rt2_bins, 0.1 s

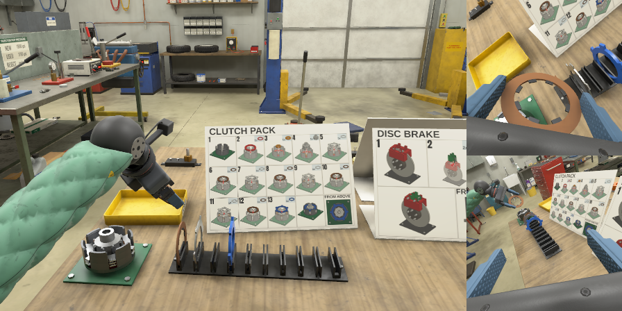R 702 -168 1122, 39 89 -22, 90 -42 -14, 110. L 800 529 1017, 67 -20 -71, -65 -62 -43, 99. Base. Camera 61 390 1359, 94 -2 -35, -2 -100 -1

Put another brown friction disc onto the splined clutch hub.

0 128 128 128 128 128 128 0 131 142 125 116 123 135 48 128 128 128
